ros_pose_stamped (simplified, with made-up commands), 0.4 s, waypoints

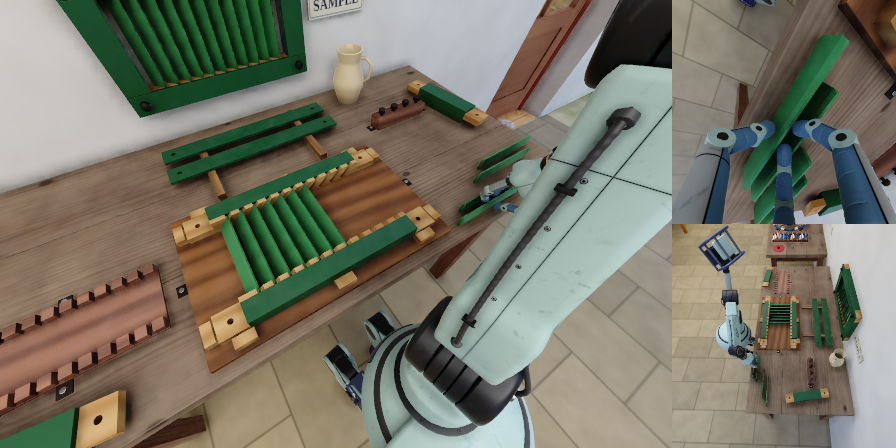R 119 -397 29, 34 -3 -94, 94 -10 34, 24, tips 0 -20 146, 17 10 146, -17 10 146. Base. Head -37 56. Camera 34 167 517, 45 -33 -83, -60 -80 0
pose: {position: {x: 0.1186, y: -0.3967, z: 0.0287}, orientation: {x: 0.733, y: 0.658, z: 0.117, w: 0.126}}
gripper: {position: 0.0237}
thumb: {thumb_x: 0.0000, thumb_y: -0.0203, thumb_z: 0.1462}
index: {index_x: 0.0170, index_y: 0.0096, index_z: 0.1464}
middle: {middle_x: -0.0170, middle_y: 0.0102, middle_z: 0.1462}
base: {forward: 0.0000, left: 0.0000, turn_left: 0.000}
head: {pan: -0.641, tilt: 0.981}

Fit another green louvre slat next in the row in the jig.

pose: {position: {x: 0.1184, y: -0.3969, z: 0.0199}, orientation: {x: 0.733, y: 0.658, z: 0.117, w: 0.126}}
gripper: {position: 0.0239}
thumb: {thumb_x: 0.0000, thumb_y: -0.0204, thumb_z: 0.1462}
index: {index_x: 0.0173, index_y: 0.0097, index_z: 0.1465}
middle: {middle_x: -0.0171, middle_y: 0.0101, middle_z: 0.1461}
base: {forward: 0.0000, left: -0.0001, turn_left: 0.000}
head: {pan: -0.639, tilt: 0.981}
